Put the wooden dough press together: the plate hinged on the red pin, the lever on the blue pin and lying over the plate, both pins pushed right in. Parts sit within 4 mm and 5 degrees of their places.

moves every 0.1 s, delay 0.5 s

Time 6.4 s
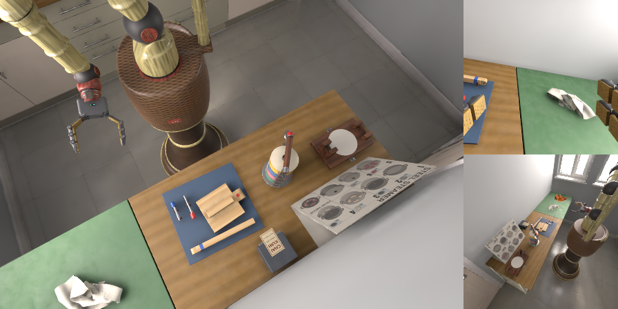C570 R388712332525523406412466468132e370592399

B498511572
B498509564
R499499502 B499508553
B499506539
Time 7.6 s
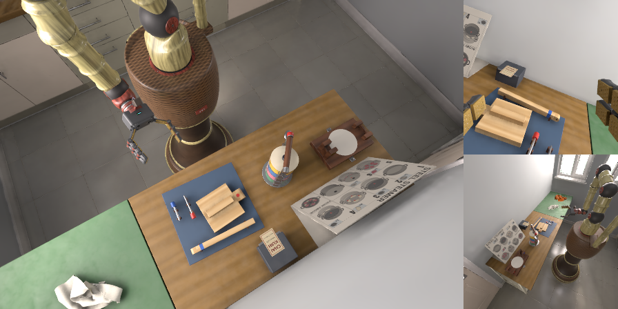C570 R442712330562523425433466434132e398592383

R506509494504494502460
R510516489507490504460
R514521487509487505500
R516524485509485506460
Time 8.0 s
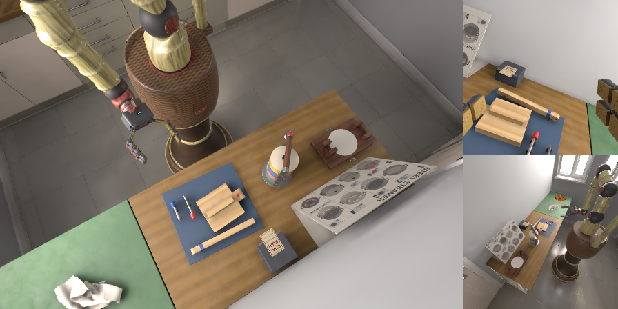C570 R442712330562523425433466434132e398592383

R517525485509484506460
R517525485508483506460
R517525485507483506460
R519525485507483506460
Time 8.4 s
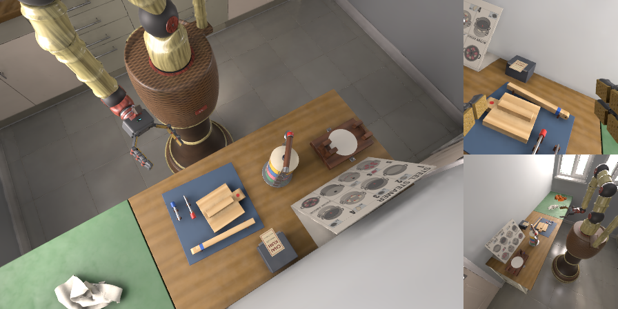C570 R445717327568531434441469425126e400592379

R520525485507482506463
R520524484506482505500
R520525484505482505500
R520525484504482505500
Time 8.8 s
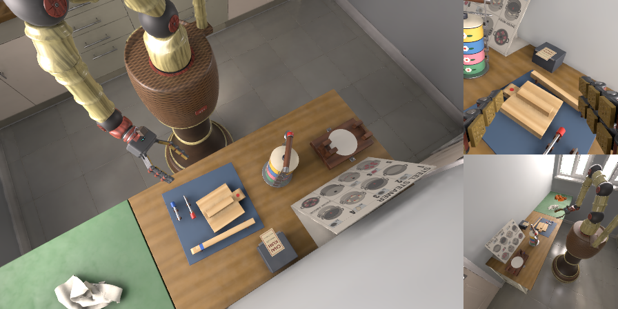C570 R452728320579543456463475410092e405595369

R521525484504482505500
R521525484504482506500
R521525484504482506500
R521524484503482506500
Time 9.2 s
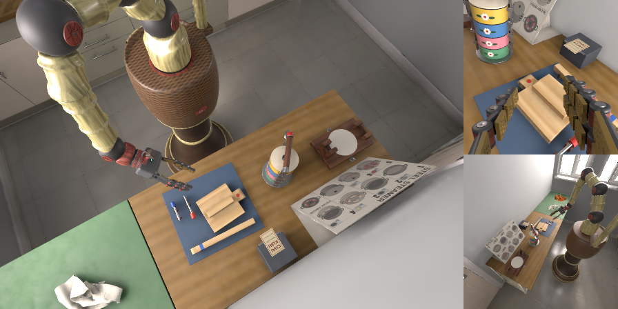C570 R461739312583552481489482402055e411602356

R521524485503483507500
R520523485502483508500
R519522487501484508500
R516518488500486507500
